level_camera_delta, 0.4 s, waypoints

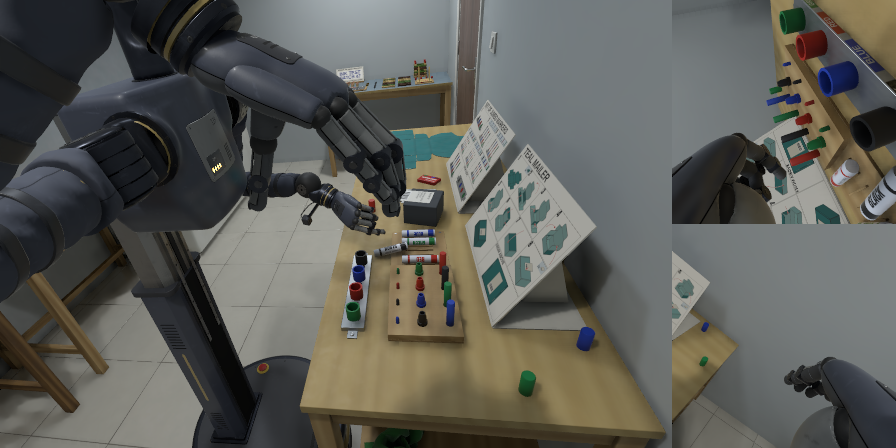R -32 138 279, 0 100 0, 99 0 -12, 96, tips 15 -12 123, 21 106 124, 4 106 125, -13 107 122, -28 104 102. L 43 528 844, 87 47 15, -16 -3 99, 35, tips 15 -13 125, 15 -82 126, 6 -43 75, -10 -40 66, -21 -39 59. Base. Camera 657, -7 52 85, 99 13 0

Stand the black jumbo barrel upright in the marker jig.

R500500500 L519512510495502541487t500493499i500511500m500500499r500499500l501500500 B500500500
